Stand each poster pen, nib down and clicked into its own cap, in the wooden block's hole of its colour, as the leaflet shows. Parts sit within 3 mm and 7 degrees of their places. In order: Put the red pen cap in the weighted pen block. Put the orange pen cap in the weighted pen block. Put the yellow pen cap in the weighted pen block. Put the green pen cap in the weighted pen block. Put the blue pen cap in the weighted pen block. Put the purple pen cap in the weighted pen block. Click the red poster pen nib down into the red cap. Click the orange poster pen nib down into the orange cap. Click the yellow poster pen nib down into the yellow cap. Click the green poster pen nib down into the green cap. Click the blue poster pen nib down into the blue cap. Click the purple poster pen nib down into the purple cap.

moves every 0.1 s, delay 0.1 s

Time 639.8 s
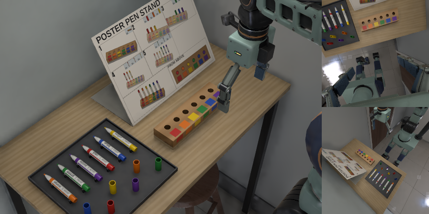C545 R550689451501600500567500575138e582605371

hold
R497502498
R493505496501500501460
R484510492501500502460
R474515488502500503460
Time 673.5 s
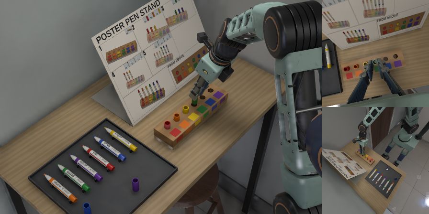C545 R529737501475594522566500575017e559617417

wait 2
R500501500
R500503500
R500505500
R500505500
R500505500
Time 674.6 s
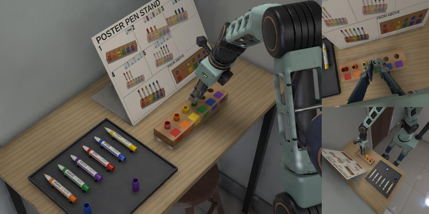C545 R529741502475594522566500575017e559618419

R500506500
R500506500
R500505500
R500506500
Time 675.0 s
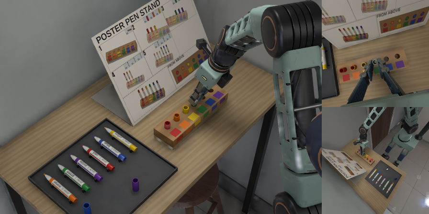C545 R529743502475594522566500575017e559619421

R500506500
R500504500
hold
R500501500
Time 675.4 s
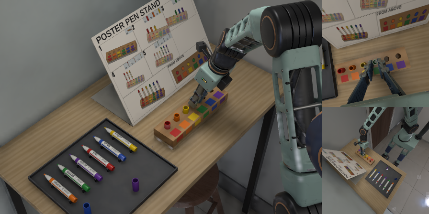C545 R529745501474594523566500575017e559620422

hold
hold
R500501500500500500511
hold
hold
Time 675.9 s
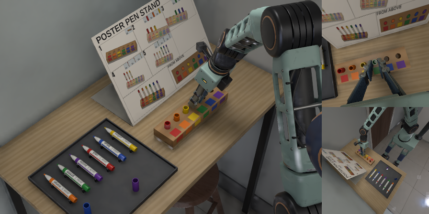C545 R529745501474594523566500575028e559620422

hold
R500498500
R500494500
R498488497500500500510
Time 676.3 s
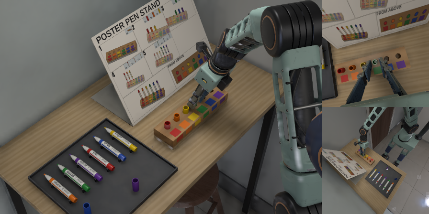C545 R529745501474594522566500575028e559620422

R494484492
R487483485
R480484476
R475489468
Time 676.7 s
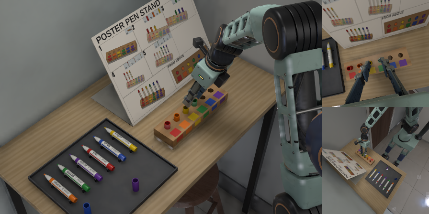C545 R525738497474594523566500575038e559617416

R471493464
R469495461
R468496459
R467496459
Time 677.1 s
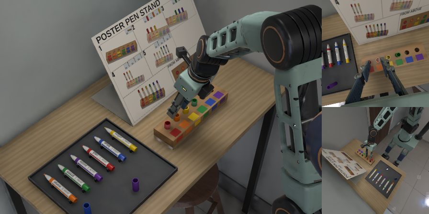C545 R511734479475594523566499575038e556611402

R467496459
R467496458
R468496459
R468498459
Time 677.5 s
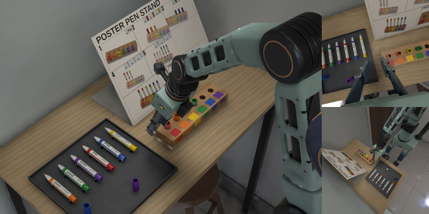C545 R498733463475594523566499575038e554609394

R468500459
R468501460
R468503460
R467505458
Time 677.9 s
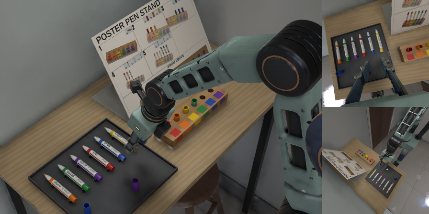C545 R483733444475594524566499575038e550608386

R467505458499500501500
R468504459
R469504460
R469505460
